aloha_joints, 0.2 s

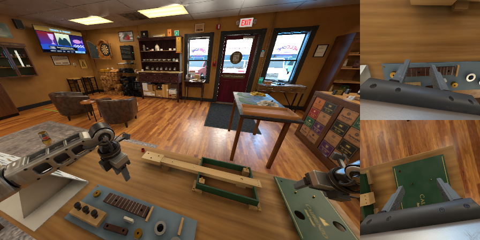R joints 62 72 -74 94 -113 59 35, 509 -425 74, 42 -6 -91, -14 -99 0, 81. L joints 42 61 -42 108 -109 94 15, 426 311 97, 9 -6 -99, -36 -93 2, 50. Torso joints 471. Base. Camera 130 17 515, 88 16 -44, 18 -98 0
[0.740, 1.062, -0.729, 1.886, -1.905, 1.648, 0.262, 0.46, 1.081, 1.251, -1.288, 1.636, -1.980, 1.026, 0.603, 0.74, 0.471, 0.000, 0.000, 0.000]

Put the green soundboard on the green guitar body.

[0.655, 1.215, -0.670, 1.901, -1.830, 1.627, 0.432, 0.46, 1.082, 1.250, -1.288, 1.635, -1.981, 1.027, 0.604, 0.74, 0.471, 0.000, 0.000, 0.000]
